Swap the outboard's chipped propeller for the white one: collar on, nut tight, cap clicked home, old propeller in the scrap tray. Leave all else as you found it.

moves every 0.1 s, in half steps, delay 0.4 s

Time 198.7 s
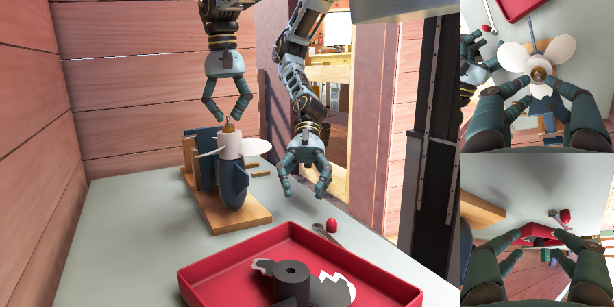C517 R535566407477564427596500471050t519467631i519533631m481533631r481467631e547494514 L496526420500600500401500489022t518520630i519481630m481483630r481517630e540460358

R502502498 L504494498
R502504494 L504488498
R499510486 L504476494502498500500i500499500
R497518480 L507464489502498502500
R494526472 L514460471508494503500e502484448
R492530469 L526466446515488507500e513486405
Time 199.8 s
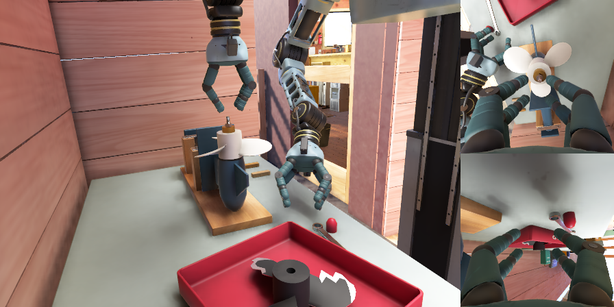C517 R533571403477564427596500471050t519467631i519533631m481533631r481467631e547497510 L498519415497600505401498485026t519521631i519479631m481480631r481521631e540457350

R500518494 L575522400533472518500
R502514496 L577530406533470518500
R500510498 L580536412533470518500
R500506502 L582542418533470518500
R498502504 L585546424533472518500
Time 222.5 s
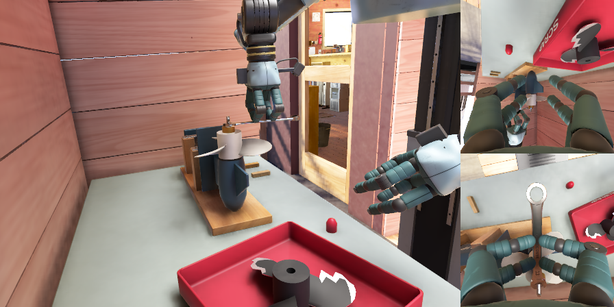C517 R516532419500600500517500401003t519490609i519510609m481510609r481490609e518481495 L553550363435558550439500421034t519525631i519475631m481475631r481525631e633466301

R502498498
R502498496500502500500
hold
R502498494500504500500
R502498494
R503498492500504500500
R503498492
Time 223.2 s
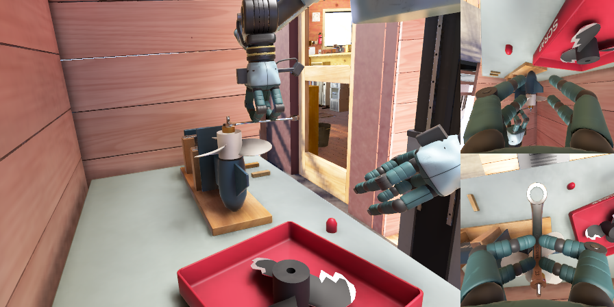C517 R516532420500600500519500402003t519490609i519510609m481510609r481490609e518481496 L553550363435558550439500421034t519525631i519475631m481475631r481525631e633466301

R503500490500504500500
hold
hold
R502498494
hold
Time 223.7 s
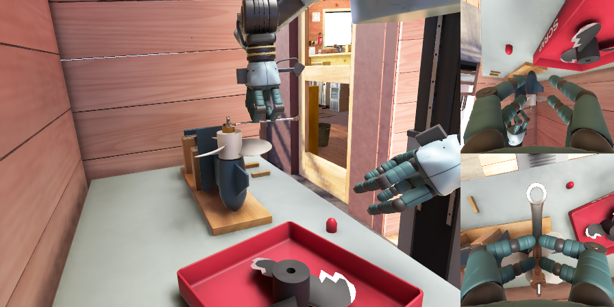C517 R516532419500600500516500401003t519490609i519510609m481510609r481490609e518481495 L553550363435558550439500421034t519525631i519475631m481475631r481525631e633466301

hold
R502498494500500500500
R501498492500502500500
hold
R501498490500504502500
hold
R501498490500504500500
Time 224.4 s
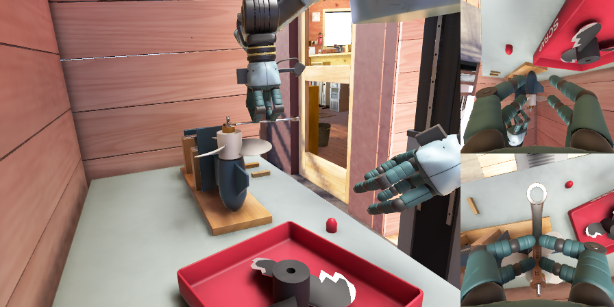C517 R516532419500600500514500401003t519490609i519509609m481510609r481490609e518481494 L553550363435558550439500421034t519525631i519475631m481475631r481525631e633466301

hold
R501498492
hold
hold
R501498490500502500500
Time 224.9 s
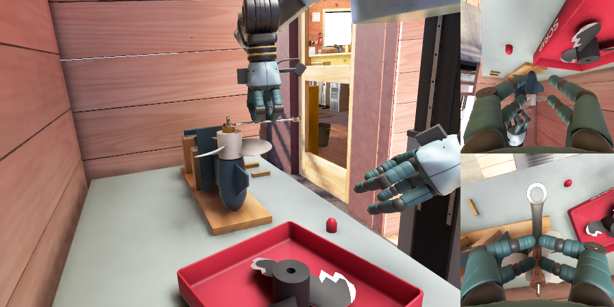C517 R516532418500600500512500401003t519490609i519509609m481509609r481490609e518482494 L553550363435558550439500421034t519525631i519475631m481475631r481525631e633466301

R501498488500506500500t500508493m500490491
R501498486498508500500
R501498486498510500500
R501498486
hold
hold
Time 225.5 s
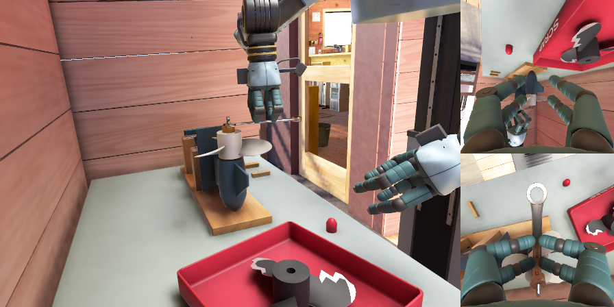C517 R516532417500600501509501400003t519490609i519509609m481509609r481489609e518482493 L553550363435558550439500421034t519525631i519475631m481475631r481525631e633466301

hold
R501498490500502500500
R501498488500504500500
R501498486500506500500
R501498486500508500500
hold
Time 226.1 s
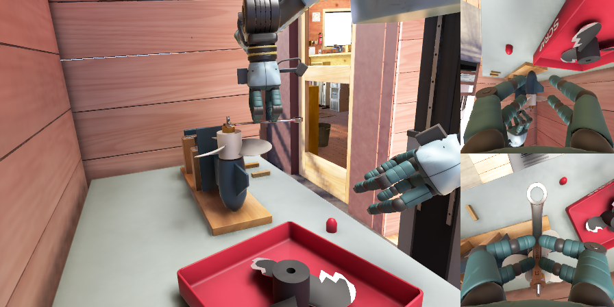C517 R516532417500600500504500400003t519490609i519509609m481509609r481489609e518483492 L553550363435558550439500421034t519525631i519475631m481475631r481525631e633466301

hold
hold
hold
R499498488500502500500
R499498486500508500500
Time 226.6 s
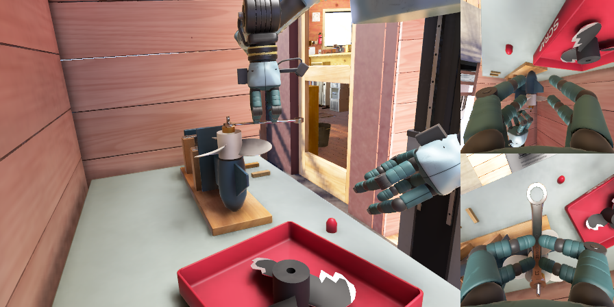C517 R516532416500600500500500400003t519490609i519509609m481509609r481489609e518483491 L553550363435558550439500421034t519525631i519475631m481475631r481525631e633466301

R499498484500512500500
R499498484500512500500
hold
hold
hold
hold
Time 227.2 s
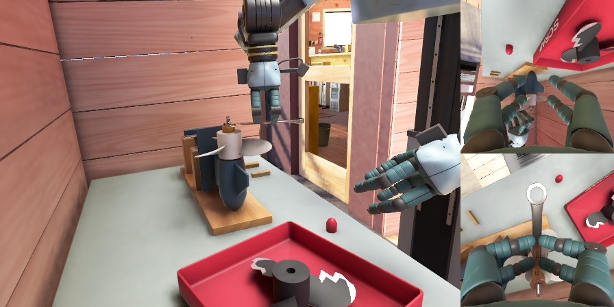C517 R516532415500600500495500400003t519490609i519509609m481509609r481489609e518484490 L554550363435558550439500421034t519525631i519475631m481475631r481525631e633466301

R499498490500504500500
R499498486500508500500
R499498484500512500500
R497500484498512500500
hold
hold
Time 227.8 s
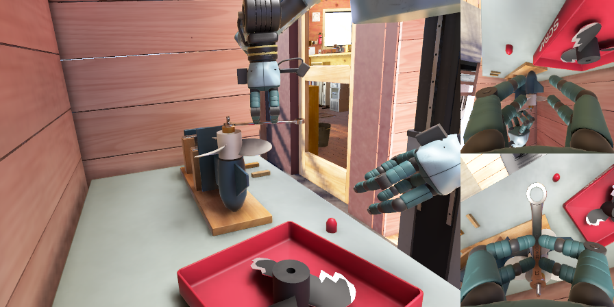C517 R516532414500600500492500400003t519490609i519509609m481509609r481489609e518484489 L554550363435558550439500421034t519525631i519475631m481475631r481525631e633466301

hold
R499498492500500500500
Rm500490493
hold
R497498492500502500500
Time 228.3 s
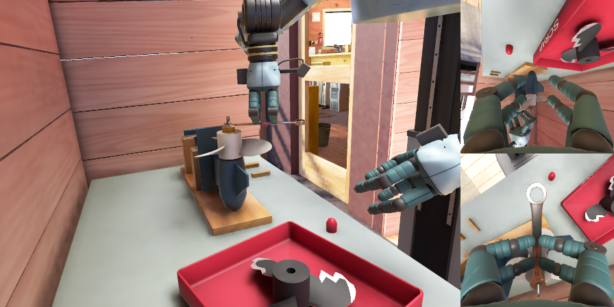C517 R516532413500600500485500401003t519490609i519509609m481509609r481489609e518485488 L554550363435558550439500421034t519525631i519475631m481475631r481525631e633466301

R497498488500506500500
R497500486500510500500
R497500486500510500500
R497500486500510500500
hold
hold
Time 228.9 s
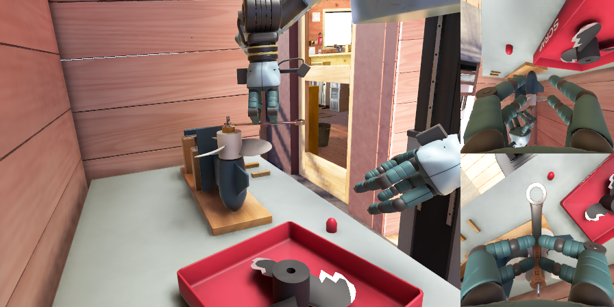C517 R516532412500600500482500402003t519490609i519509609m481509609r481489609e518485488 L554550363435558550439500421034t519525631i519475631m481475631r481525631e633466301

R497498492
hold
hold
R497498490500504500500
R497498488500508500500
R495500486500510500500
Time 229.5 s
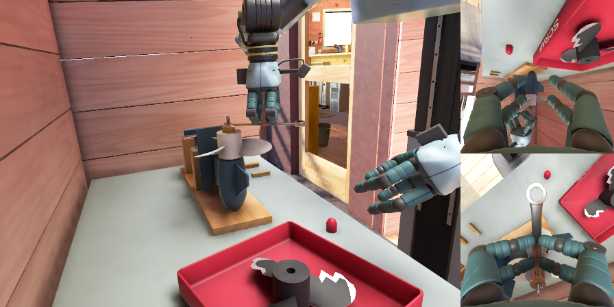C517 R516532411499600500477500403003t519490609i519509609m481509609r481489609e518485486 L554550363435558550439500421034t519525631i519475631m481475631r481525631e633466301

R495500486498510500500
R495498488498508500500
hold
hold
hold
R495500490500504500500
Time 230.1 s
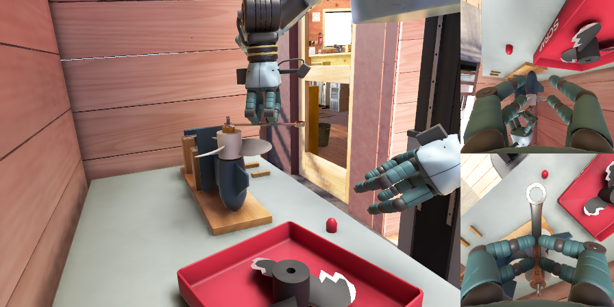C517 R516532410499600500473500404003t519490609i519509609m481509609r481489609e518486486 L554550363435558550439500421034t519525631i519475631m481475631r481525631e633466301

R495500488500508500500
R495498486500510500500
R493498484500512500500
hold
hold
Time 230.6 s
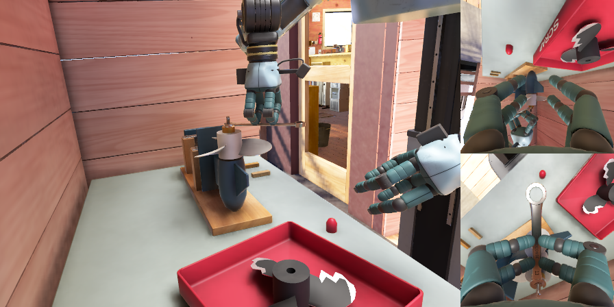C517 R515532410499600500470500404003t519490609i519509609m481509609r481489609e519486485 L554550363435558550439500421034t519525631i519475631m481475631r481525631e633466301

hold
hold
R495500490500502500500
R495500490500506500500
R493498488500508500500t500509492i500492494r500512491
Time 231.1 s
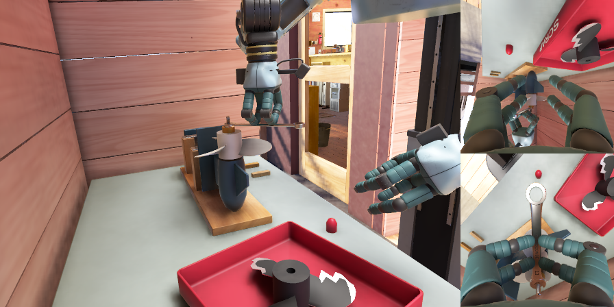C517 R515532409499600500465500406003t519490609i519509609m481509609r481489609e519486484 L554550363435558550439500421034t519525631i519475631m481475631r481525631e633466301

R493498488500508500500
R493498488500508500500
R493500488498508500500
hold
hold
hold
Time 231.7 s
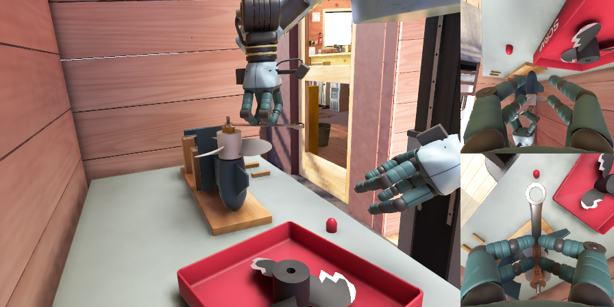C517 R515532408499600501461500408003t519490609i519509609m481509609r481489609e519487483 L554550363435558550439500421034t519525631i519475631m481475631r481525631e633466301

R493498490500504498500
R493498488500506498500
R493498488500508500500
R493500488500508500500
R491500489500508500500
R491498489500508500500
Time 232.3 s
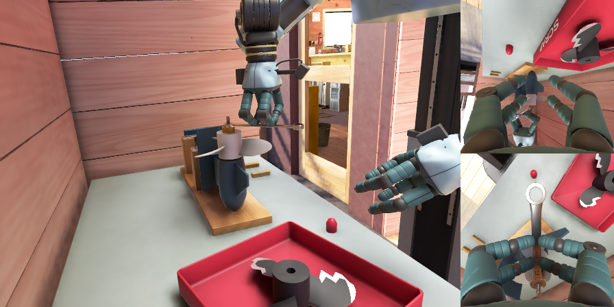C517 R515532408499600500459500409003t519490609i519509609m481509609r481489609e519487483 L554550363435558550439500421034t519525631i519475631m481475631r481525631e633466301

hold
R493498490
hold
hold
R493500490500504500500
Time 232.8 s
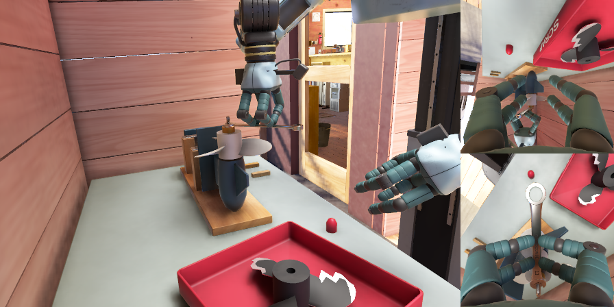C517 R514532407499600501454500411003t519490609i519509609m481509609r481489609e519487482 L554550363435558550439500421034t519525631i519475631m481475631r481525631e633466301

R491500489500508500500
R489498487498510500500
R489498485498512500500
hold
hold
hold
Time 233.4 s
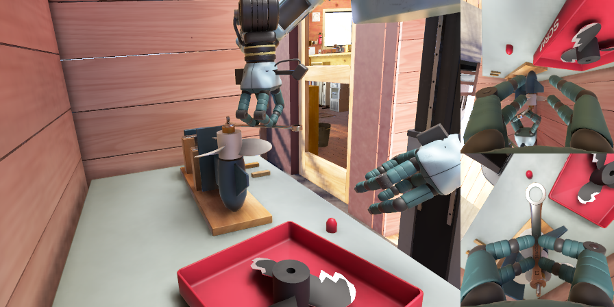C517 R514532406499600501452500412003t519490609i519509609m481509609r481489609e519487481 L554550363435558550439500421034t519525631i519475631m481475631r481525631e633466301

hold
R491500491500504500500
R489500489500508500500
R489500487500512500500
R487500487500512500500
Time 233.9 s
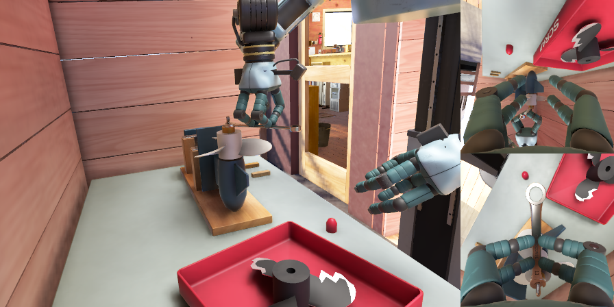C517 R513532405499600500447500415003t519490609i519509609m481509609r481489609e519488480 L554550363435558550439500421034t519525631i519475631m481475631r481525631e633466301

hold
hold
hold
hold
R489498491500504498500
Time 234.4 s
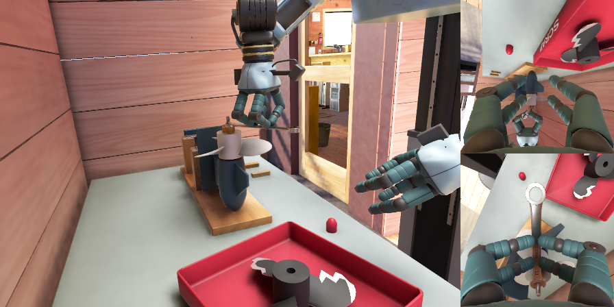C517 R513532404499600500443500418003t519490609i519509609m481509609r481489609e519488479 L554550363435558550439500421034t519525631i519475631m481475631r481525631e633466301

R487498489500508498500
R487500487500512500500
R487500487498512500500i500493495m500491493r500513490
R487500489
hold
hold
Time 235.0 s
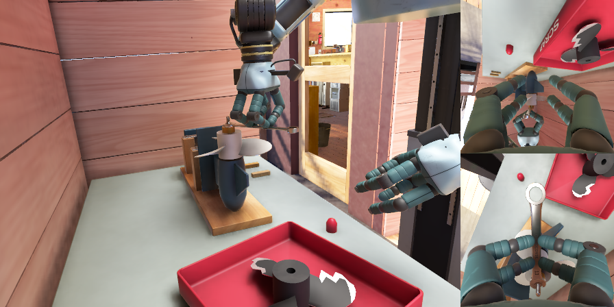C517 R513532404500600500440500420003t519489609i519509609m481509609r481489609e519488479 L554550363435558550439500421034t519525631i519475631m481475631r481525631e633466301

R489500493500502500500
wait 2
R489500491500504500500t500510491i500492494m500490492r500514489
R487500489500508500500i500491494
R485498487500510500500
R485498487500510498500
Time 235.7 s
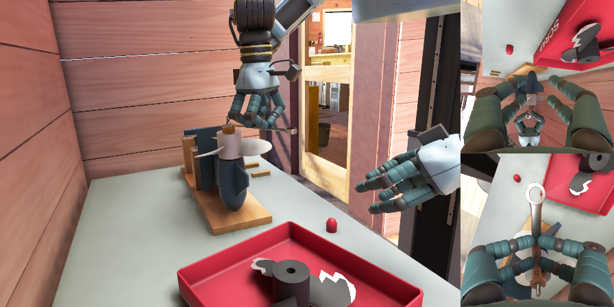C517 R512532403499600500437500423003t519489609i519509609m481509609r481489609e520488478 L554550363435558550439500421034t519525631i519475631m481475631r481525631e633466301

R485498489500508498500
Rt500509494i500489491m500489491r500514490
R489500493
hold
hold
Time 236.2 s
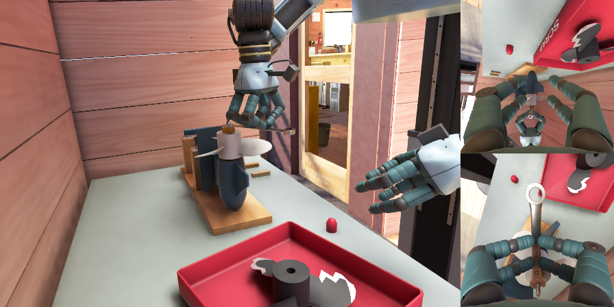C517 R511532402500600500433500426003t519489609i519508609m481509609r481489609e520489477 L554550363435558550439500421034t519525631i519475631m481475631r481525631e633466301

R487500493498504500500
R485500491498508500500
R485500489500512500500
R483500489500512500500
hold
hold
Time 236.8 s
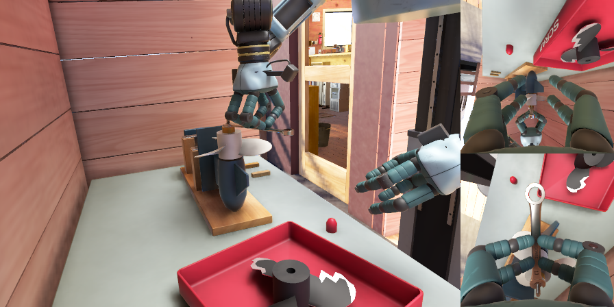C517 R511532402500600500431500427003t519489610i519508609m481508609r481489610e520489476 L554550363435558550439500421034t519525631i519475631m481475631r481525631e633466301

hold
hold
R485500491498506500500
R483500489500508502500
R481500489500510502500
R481500489500510500500
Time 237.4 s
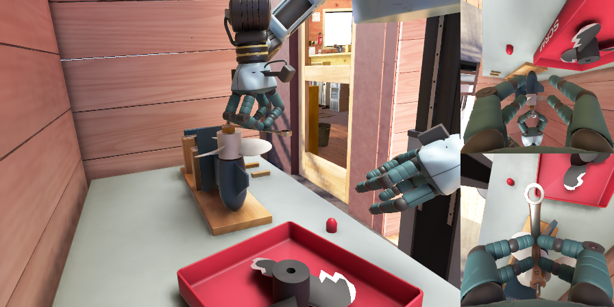C517 R510532401500600500427500431003t519489610i519508609m481508609r481489610e520489476 L554550363435558550439500421034t519525631i519475631m481475631r481525631e633466301

R483498491498508500500
R483500491498506500500
R485500493
hold
hold
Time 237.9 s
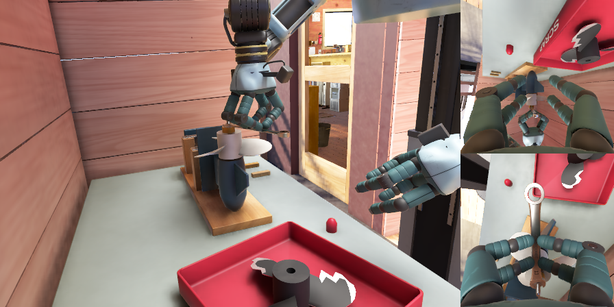C517 R510532401500600501425500434003t519489610i519508609m481508609r481488610e520489475 L554550363435558550439500421034t519525631i519475631m481475631r481525631e633466301

R485500493500504500500
R483500491500508500500
R481500489500510500500
R479500489498512500500
hold
hold
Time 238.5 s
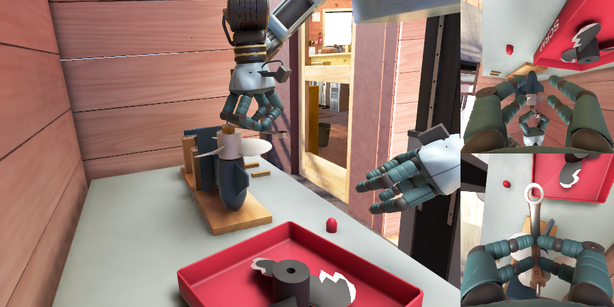C517 R509532400500600500423500436003t519489610i519508609m481508609r481488610e520489474 L554550363435558550439500421034t519525631i519475631m481475631r481525631e633466301

hold
R486500495500502500500
hold
hold
R483500493500504500500
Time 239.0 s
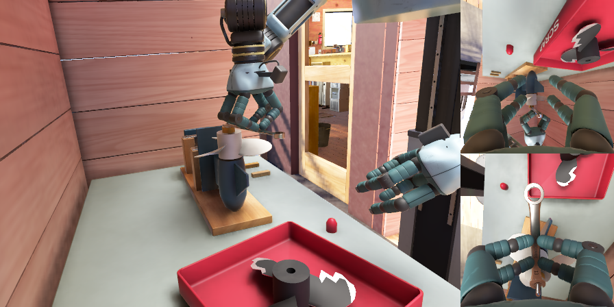C517 R508532400500600500419500441003t519489610i519508609m481508609r481488610e520489474 L554550363435558550439500421034t519525631i519475631m481475631r481525631e633466301

R481500491500508500500
R479500491498510500500
R477500492498510500500
R479500491498508502500
R481500493t500510492i500496496r500514489
hold
R484500495500502500500
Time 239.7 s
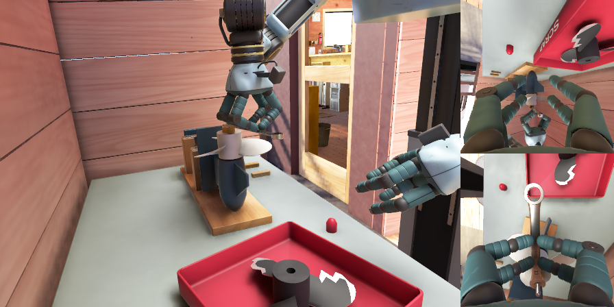C517 R508532399500600501418500443003t519488610i519507609m481508609r481488610e520489473 L554550363435557550439500421034t519525631i519475631m481475631r481525631e633466301

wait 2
R482500495500504500500
R481500493500508500500
R479500493500510500500
R479500493498510500500
R479500493498508500500
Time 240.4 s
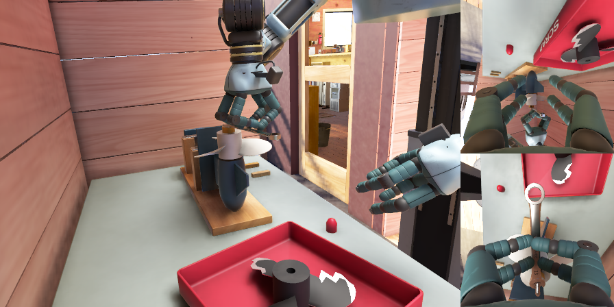C517 R507532399499600500416500446000t519489610i519500603m481508609r481488610e520489473 L554550363435557550439500421034t519525631i519475631m481475631r481525631e633466301

R482500495
hold
hold
R482500495500504500500
R482500495500506500500
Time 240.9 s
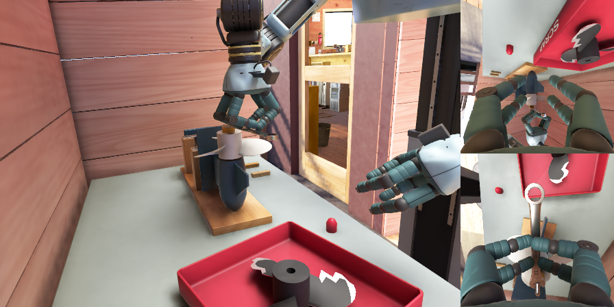C517 R507532398500600500414500450000t519489610i519500603m481508609r481488610e520490472 L554550363435557550439500421034t519525631i519475631m481475631r481525631e633466301

R480500495500508500500
R480500495500510500500
hold
hold
hold
R484500497
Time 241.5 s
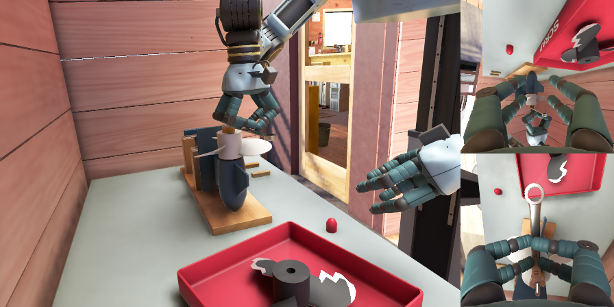C517 R506532398500600500412500452000t519489610i519500603m481508609r481488610e520490472 L554550363435557550439500421034t519525631i519475631m481475631r481525631e633466301

hold
hold
R482500497500504500500
R482500495500506500500
R480500495500508500500
R480500495498508500500
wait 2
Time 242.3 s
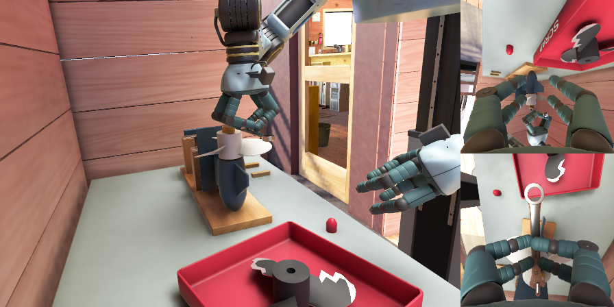C517 R506532398500600500411500454000t519489610i519500603m481508609r481488610e520490471 L554550363435557550439500421034t519525631i519475631m481475631r481525631e633466301

R482500497500504500500
hold
hold
hold
R482500497500504500500
R482500497500506500500
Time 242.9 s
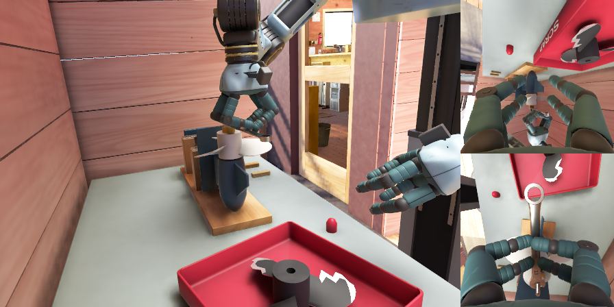C517 R505532398500600500410500457000t519489610i519500603m481508609r481488610e521490471 L554550363435557550439500421034t519525631i519475631m481475631r481525631e633466301

R480500497500508500500
R480500497
hold
hold
R480500497498506500500
R480500497498508500500
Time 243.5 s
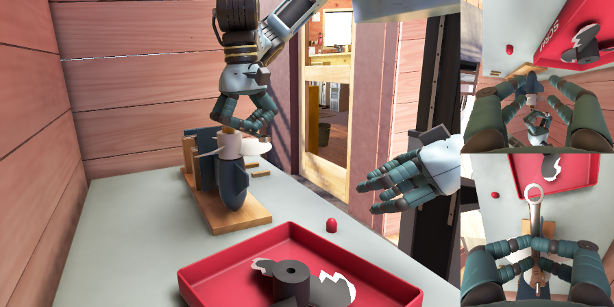C517 R505532398500600500409500459000t519488610i519500603m481508609r481488610e521490471 L554550363435557550439500421034t519525631i519475631m481475631r481525631e633466301

R478500498500510500500
R478500498500510500500
hold
hold
hold
R480500497500506500500
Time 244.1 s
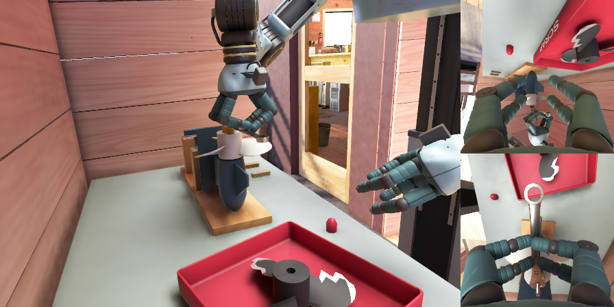C517 R504532397500600500408500462000t519488610i519500603m481508609r481488610e521490471 L554550363435557550439500421034t519525631i519475631m481475631r481525631e633466301

R478500498500508500500
R476500498500510500500
R476500498500510500500
hold
hold
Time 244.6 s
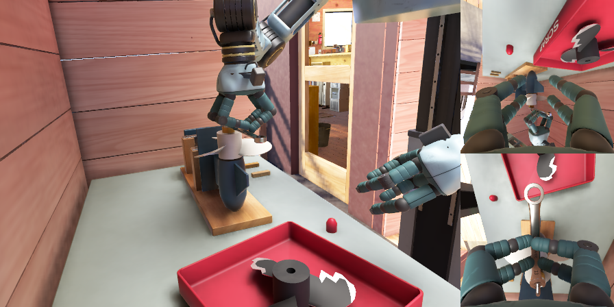C517 R504532397500600500406500465000t519488610i519500603m481508609r481488610e521490470 L554550363435557550439500421034t519525631i519475631m481475631r481525631e633466301

hold
R478500500500506500500
R476500500500508500500
R476500500500510500500
R476500500500512500500
R476500500e494492498
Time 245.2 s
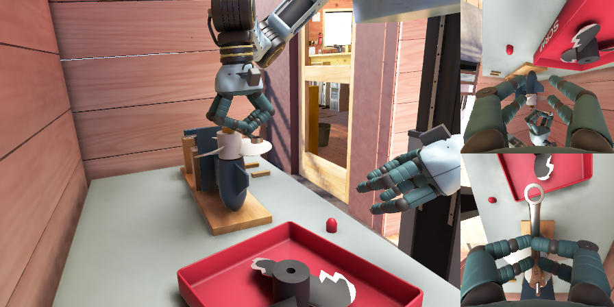C517 R503532397500600500405500468000t519488610i519500603m481508609r481488610e521490470 L554550363435557550439500421034t519525631i519475631m481475631r481525631e633466301

hold
hold
hold
hold
R478500500500506500500
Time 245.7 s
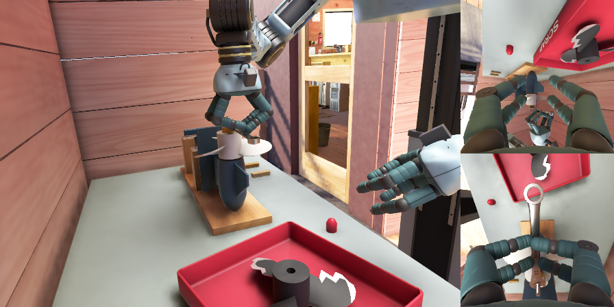C517 R502532397500600500404500473000t519488610i519500603m481508609r481488610e521490469 L554550363435557550439500421034t519525631i519475631m481475631r481525631e633466301

R476500500500508500500
R476500500500510500500
R474500500500510500500
hold
hold
hold
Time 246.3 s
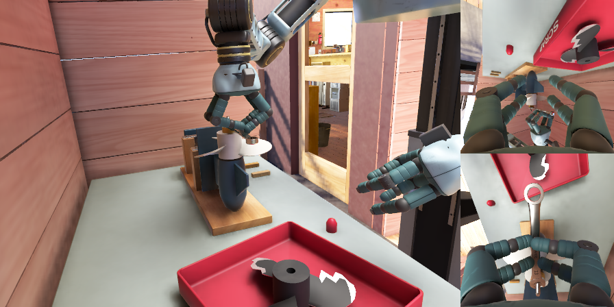C517 R502532396500600500403500474000t519488610i519500603m481508609r481488610e520489469 L554550363435557550439500421034t519525631i519475631m481475631r481525631e633466301

R478500502500506500500
R476500502500508500500
R474500502500510500500
R474500502500510500500
hold
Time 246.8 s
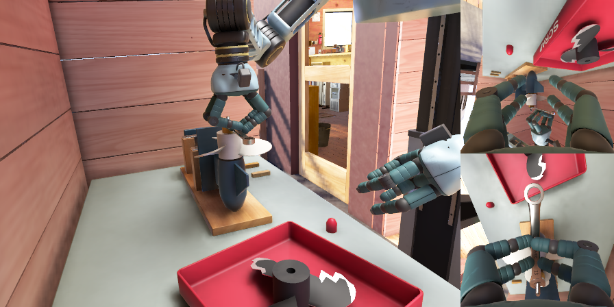C517 R501532396500600500403500478000t519488610i519500603m481508609r481488610e520489469 L554550363435557550439500421034t519525631i519475631m481475631r481525631e633466301

hold
hold
R482500503500500502500
R486500503500496502500
R488500503500492500500
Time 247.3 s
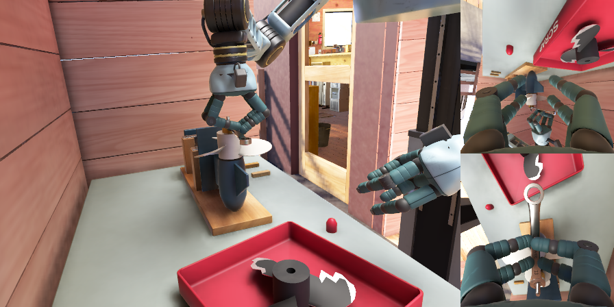C517 R500532396500600500402500482000t519488610i519500603m481508609r481488610e520489469 L554550362435557550439500421034t519525631i519475631m481475631r481525631e633466301

R492500503500492500500
R494500502500490500500
R496500504500490500500
R496500504500490500500
R498500504498492500500
R498500504498492500500
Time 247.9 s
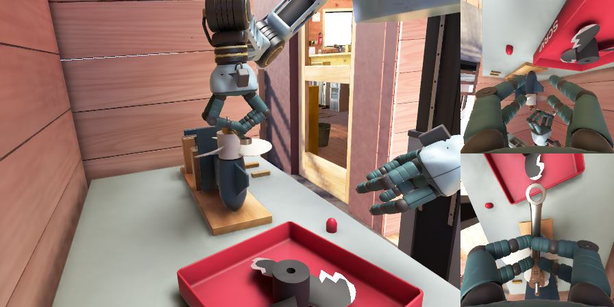C517 R501532396500600500402500478000t519489610i519501603m481508609r481488610e520489469 L554550362435557550439500421034t519525631i519475631m481475631r481525631e633466301

R498500502t500507494i500498499m500495496
R496500502500494498500t500508495i500496499m500497499r500514489
Ri500495499
hold
Rt500508494i500494498m500496498r500515489
